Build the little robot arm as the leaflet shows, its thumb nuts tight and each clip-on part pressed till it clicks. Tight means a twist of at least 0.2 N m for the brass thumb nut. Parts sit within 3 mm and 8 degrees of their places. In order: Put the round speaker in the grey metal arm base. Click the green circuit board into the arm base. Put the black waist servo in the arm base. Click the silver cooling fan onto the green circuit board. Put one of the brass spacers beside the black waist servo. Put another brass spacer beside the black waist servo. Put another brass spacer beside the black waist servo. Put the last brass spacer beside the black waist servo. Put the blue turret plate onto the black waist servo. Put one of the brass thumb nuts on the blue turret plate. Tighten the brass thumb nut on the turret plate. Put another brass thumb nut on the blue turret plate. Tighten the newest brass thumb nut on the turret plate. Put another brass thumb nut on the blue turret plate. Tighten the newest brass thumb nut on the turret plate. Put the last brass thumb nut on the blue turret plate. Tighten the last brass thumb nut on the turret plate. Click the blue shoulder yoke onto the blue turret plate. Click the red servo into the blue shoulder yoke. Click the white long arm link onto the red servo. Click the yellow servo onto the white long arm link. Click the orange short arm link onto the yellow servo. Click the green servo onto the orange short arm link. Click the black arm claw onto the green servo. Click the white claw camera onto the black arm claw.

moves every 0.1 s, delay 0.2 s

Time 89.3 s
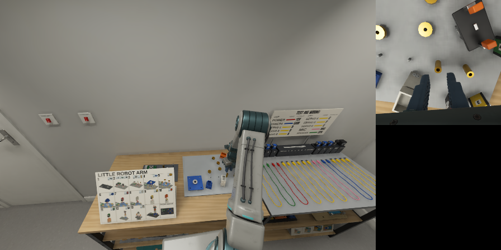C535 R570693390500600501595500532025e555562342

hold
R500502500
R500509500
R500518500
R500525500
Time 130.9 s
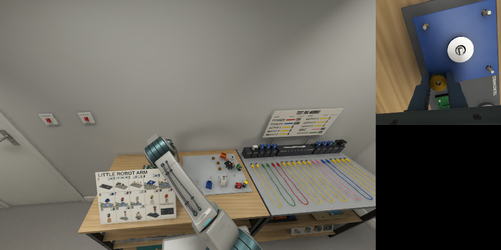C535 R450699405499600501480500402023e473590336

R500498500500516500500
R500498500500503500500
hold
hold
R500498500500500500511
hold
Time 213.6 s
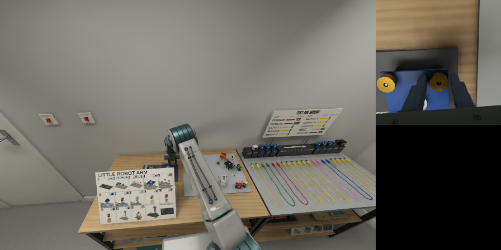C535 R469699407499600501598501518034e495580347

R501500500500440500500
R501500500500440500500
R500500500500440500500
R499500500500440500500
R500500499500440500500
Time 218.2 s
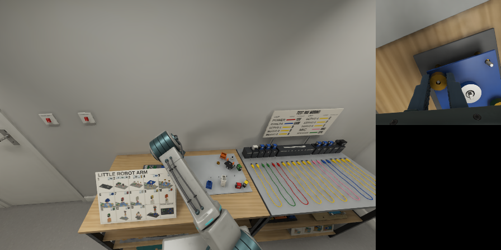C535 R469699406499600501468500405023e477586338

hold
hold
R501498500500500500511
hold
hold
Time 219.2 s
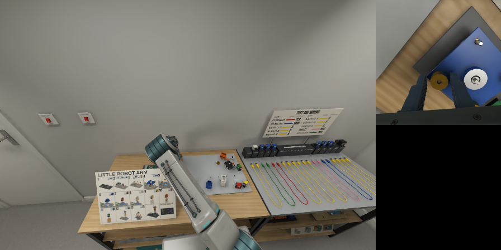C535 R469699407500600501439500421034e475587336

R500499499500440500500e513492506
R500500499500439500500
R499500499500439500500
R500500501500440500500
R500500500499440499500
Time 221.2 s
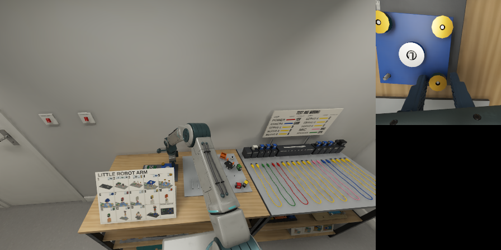C535 R469698407499600501470499595034e510582353

R501500500499440500500
R501500500499440500500
R500500500500444500500
R499500500500463500500
R500500500500485500500
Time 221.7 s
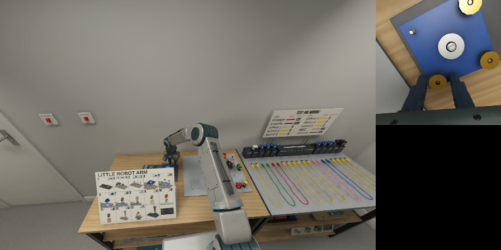C535 R469699407500600500402500521034e518586357

hold
hold
R500500500500500500466
hold
hold
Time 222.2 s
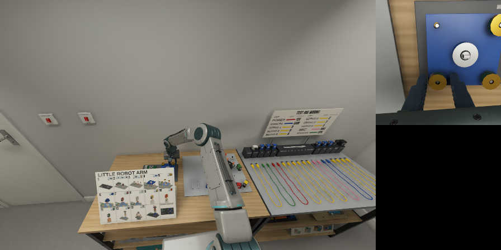C535 R469699407500600501401500489034e521587357

hold
R499500500500504500500
R499500500500525500500
R500500500500548500500
R500500499500562501500
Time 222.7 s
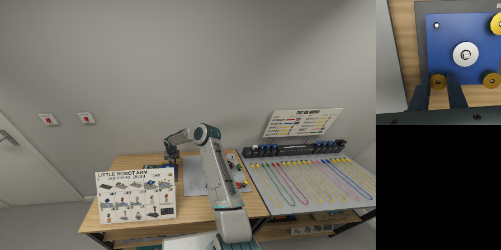C535 R469699407500600501400500493023e520587357

R499500499501564500500
R499500500501564500500
R499500500500564500500
R499500500500565500500
R499500500501564500500
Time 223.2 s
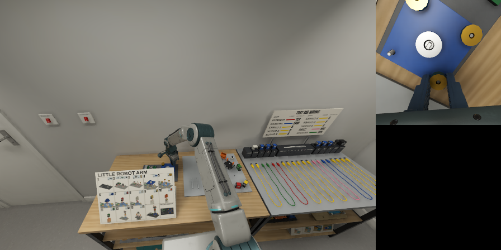C535 R469699407500600500446500584023e512583355

R499500500501564500500
R499500500501564500500
R499500500501565500500
R499499501501565500500
R499499501501564500500
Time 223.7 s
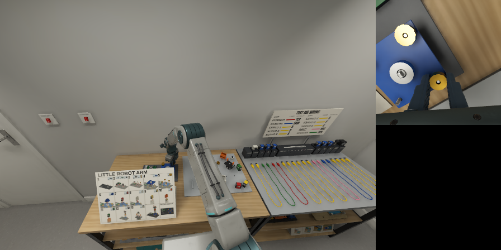C535 R469699406500600500552500585023e503581351

R499499501501564500500
R500499501501564500500
R500499501501564500500
R500499501501564500500
R500499501501564499500
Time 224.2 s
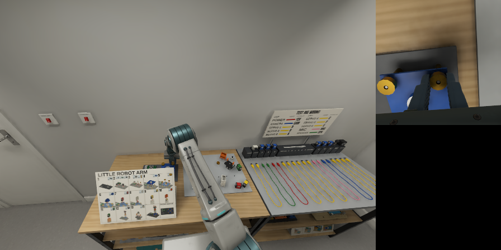C535 R469699406499600500599501490023e494581346

R500499501501564499500
R500499501501564499500
R501499501501565500500
R501498501501565500500
R501498501501564499500
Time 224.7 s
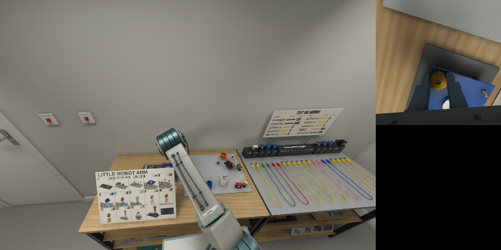C535 R469699406499600501534501406023e483583341

R501498501501560499500
R501498501501539499500
R501498500501516500500
hold
hold
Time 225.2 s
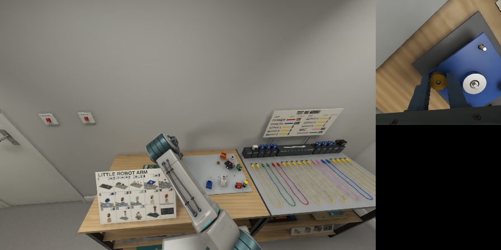C535 R469699406500600501446500416023e476587337

R501498500500500499511
hold
hold
hold
R500501500500496500500
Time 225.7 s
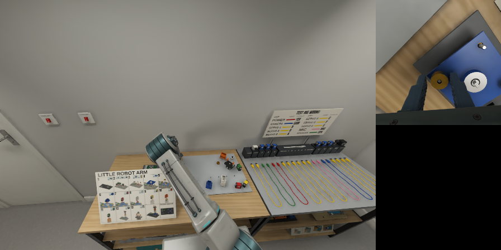C535 R469698407500600501446501416034e475587337

R500501500500476500500
R500500500500454500500e510494506
R500500500500441500500
R500500500500439500500
R500500499499439500500
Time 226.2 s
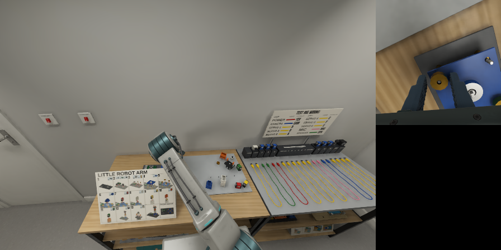C535 R469699407500600501485501401034e477586338

R500500499499439500500
R500499500499439500500
R500500500499439500500
R500500500500439500500
R500500500500439500500
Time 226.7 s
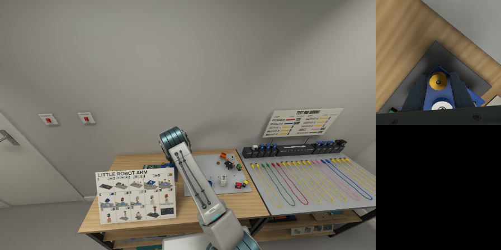C535 R469699407500600501579501439034e486582342

R500499500499439500500
R500500500499439500500
R500500500499439500500
R500500499500439500500
R500500500500439500500
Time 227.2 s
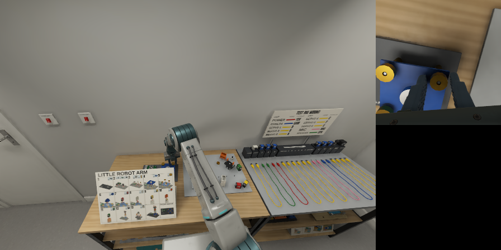C535 R469699407499600501591500541034e496580347

R501500500500439500500
R501500500499439500500
R500500500499439500500
R499500500500439500500
R500500500500439500500
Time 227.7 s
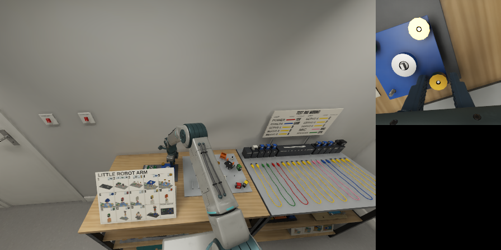C535 R469699407500600500508500600034e506581352

R500500499500439500500
R500500500500443500500
R500500500500463500500
R500500500500485500500
hold
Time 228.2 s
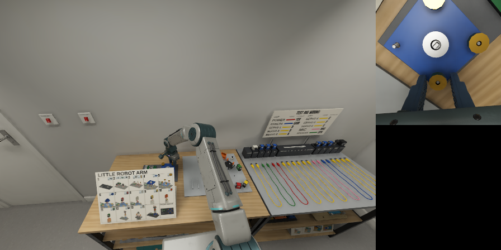C535 R469699406500600501419500558034e514584355

hold
hold
R500500500500501500466
hold
R499500501500500500500
hold
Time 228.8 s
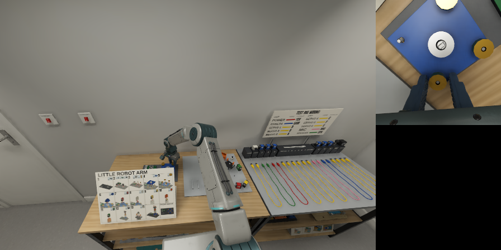C535 R469699406500600501416500554024e516585356

R500500500500512500500
R500500500500534500500
R500500500500552500500
R500500500500559500500
R500500500501559500500
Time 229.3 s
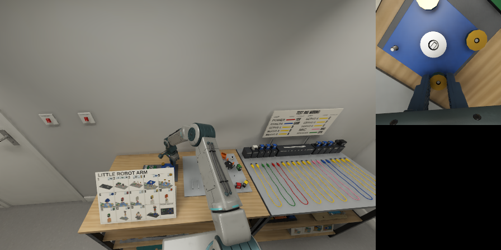C535 R469699406500600500436500576023e514584355

R500500500501559500500
R500500500501559500500
R500500500501559500500
R500500500501559500500e478496490
R500500500501559500500
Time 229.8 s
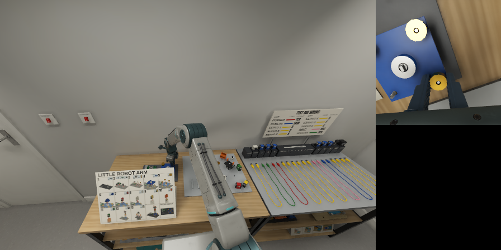C535 R469699407499600500533500594023e505581352

R500499500501559500500
R500499500500559500500
R500499500500559500500
R500499500500559500500
R500499500500559500500
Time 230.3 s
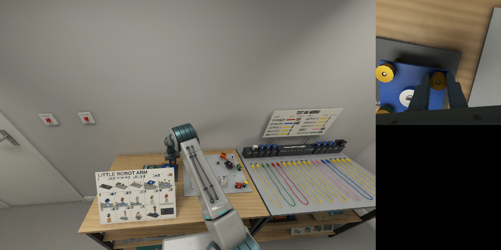C535 R469699407499600501598501520023e496580347

R500499500501559500500
R500499500501558500500
R500499500500558500500
R500499500500559500500
R500499500500559500500
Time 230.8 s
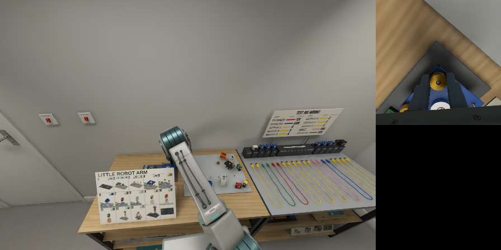C535 R469699406499600501567501426023e486582342

R500499501501559500500
R500499501501559499500
R500498501501548500500
R500498501501526500500
R501498501500509500500
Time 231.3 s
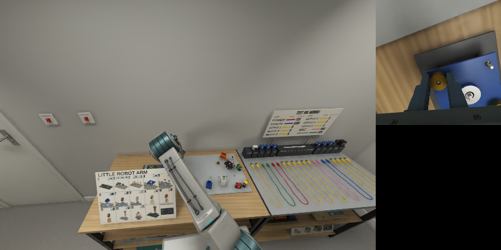C535 R469699406500600501473501404024e478585338

hold
R501499500
R501499500501501500510
R501499500501501500509
R501499500500501500500
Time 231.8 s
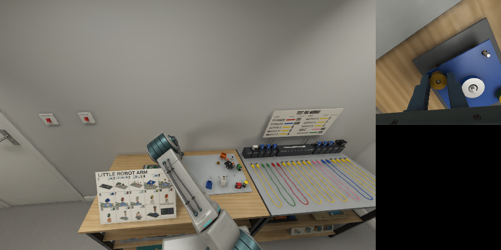C535 R469699407500600501461501408024e476586337

hold
R500499500
R500491500
R502482500500498500500
R509473501500493500500
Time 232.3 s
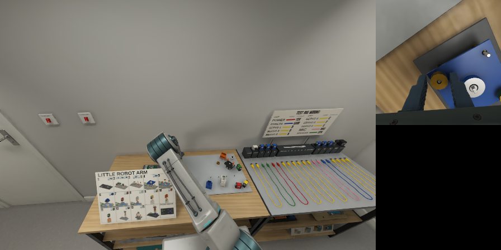C535 R469698407500600501460501408033e476586337

R519471502500486500504
R534478504500476500500
R547489505499467500500
R554497506499461500500
R556500507499460500500
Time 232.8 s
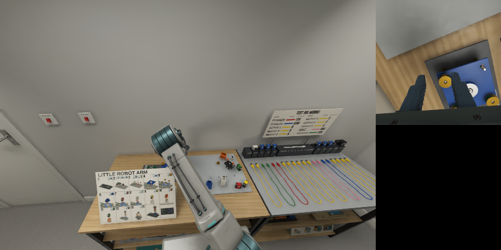C535 R479687408500600502484502401037e482576337

R556501506499459500500
R556501506499459500500
R556501506500459500500
R555501506500459500500
R555500507500459500500
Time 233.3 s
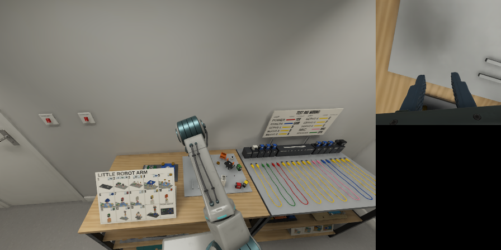C535 R507687412500600501552501415037e502571345

R555500507500459500500e543501509
R556501507500459500500e543502507
R556501506500459500500
R555501507500460500500
R553502506500461500500
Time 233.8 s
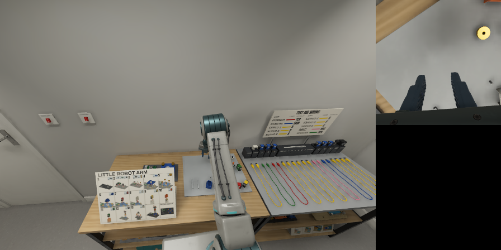C535 R535687416500600501595501470037e525570350

R546507505500466501500
R537514504500473501500
R523520503500483500500
R510522502500492499500
R502517500
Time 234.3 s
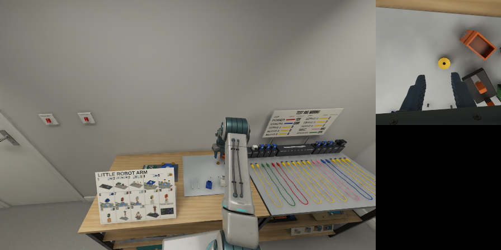C535 R558691419499600501596501527037e546575352

R501511500500499500500
R501505500
hold
hold
hold
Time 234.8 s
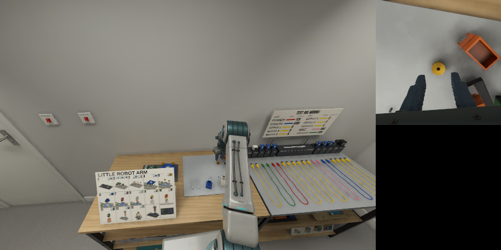C535 R560698419499600501595501532037e549580354

hold
R500509500
R500519500500501500500
R500527500
R500526500
R499520500
R500513500
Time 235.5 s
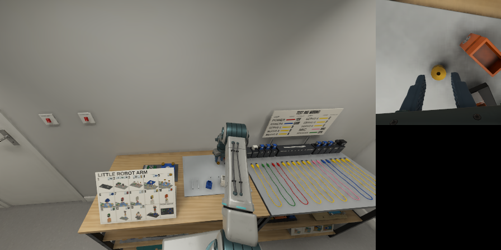C535 R560704419499600500595501531037e549585356

hold
R500502500
hold
R500500500501500500463
hold
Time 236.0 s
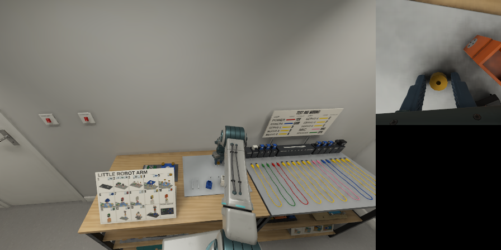C535 R560710419499600501595501531037e549589358

hold
hold
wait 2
R499490500
R497481499500498500500
R489471496500491500500
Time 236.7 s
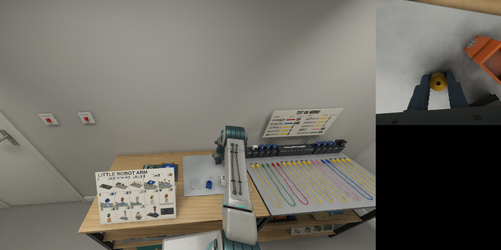C535 R560710419499600501595500531024e549589357

R479469493499482500500
R465474488499470500500
R453483484499460500500
R447489482500455500500
R446491483500454500500
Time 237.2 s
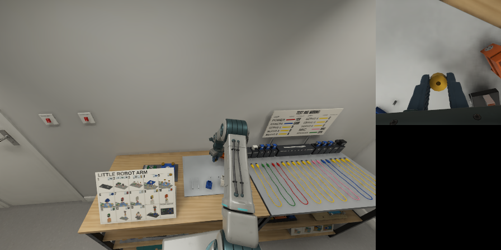C535 R549697415499600501581500559024e547578353

R447492482500455500500
R447492482499455500500
R447491482499455500500
R447492482500454500500
R447492482500454501500
